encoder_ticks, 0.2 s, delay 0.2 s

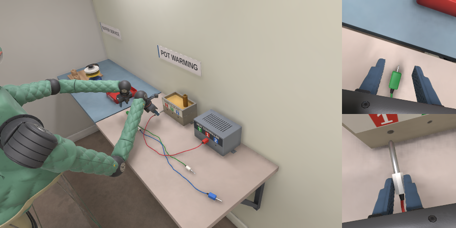R joints 31 -10 -24 81 -12 -89 35, 900 68 980, 46 -9 -88, -19 -98 0, 17. L joints 61 44 -77 93 -131 102 -49, 816 343 1006, 5 44 -90, 99 -11 0, 46. Torso joints 906. Camera 6 -1039 1967, 56 60 -58, 67 -73 -10
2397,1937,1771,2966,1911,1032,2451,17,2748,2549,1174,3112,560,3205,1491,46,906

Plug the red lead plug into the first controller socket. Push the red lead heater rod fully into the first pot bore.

2395,1940,1773,2970,1912,1031,2449,0,2747,2546,1174,3110,559,3205,1492,46,906
